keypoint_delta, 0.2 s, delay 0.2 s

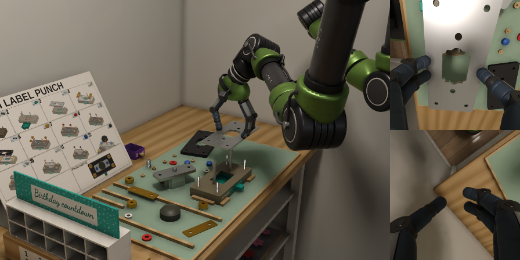R 413 426 1455, 0 100 0, -88 1 -47, 23, tips 0 -21 146, 12 19 147, -12 20 147. L 112 487 1236, 1 100 0, -85 0 52, 64, tips 0 40 145, 12 -42 147, -12 -42 147. Base. Camera 630, 1 37 93, 100 -2 0

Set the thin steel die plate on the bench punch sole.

R500500500504500502496500498t500500500i500500500m500500500 L475503416513500491489500507t500463488i500531493m500531493 B500500500
